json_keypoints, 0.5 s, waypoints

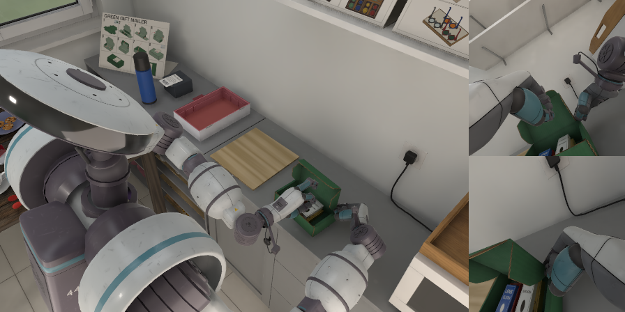R 760 -74 848, -2 87 -49, 98 -9 -19, 0, tips 29 55 100, 26 60 154, 9 54 93. L 637 -37 948, 82 -4 -57, -57 4 -82, 21, tips 25 -47 154, 31 -66 153, 6 -110 155. Base. Camera -77 -515 1958, 46 56 -69, 77 -64 -1
{"right": {"points": [761.5, -178.6, 907.3, 749.8, -73.4, 849.9, 769.3, -75.2, 846.1], "thumb": [29.2, 54.6, 99.7], "index": [25.7, 60.0, 153.7], "middle": [8.9, 54.0, 92.8]}, "left": {"points": [538.3, -32.7, 1016.1, 625.5, -36.5, 931.3, 648.6, -38.0, 964.9], "thumb": [25.4, -46.9, 153.8], "index": [30.5, -65.9, 152.8], "middle": [5.8, -110.4, 154.8]}, "base": [0.0, 0.0, 0.000]}

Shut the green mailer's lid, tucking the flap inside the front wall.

{"right": {"points": [761.2, -178.6, 906.2, 749.5, -73.4, 848.8, 769.1, -75.1, 845.1], "thumb": [30.3, 55.6, 99.7], "index": [25.1, 59.1, 153.8], "middle": [8.7, 53.8, 93.1]}, "left": {"points": [575.1, -28.4, 1093.6, 625.0, -30.3, 982.6, 659.0, -32.3, 1005.5], "thumb": [25.5, -47.0, 153.7], "index": [30.4, -65.9, 153.5], "middle": [5.8, -110.5, 154.8]}}
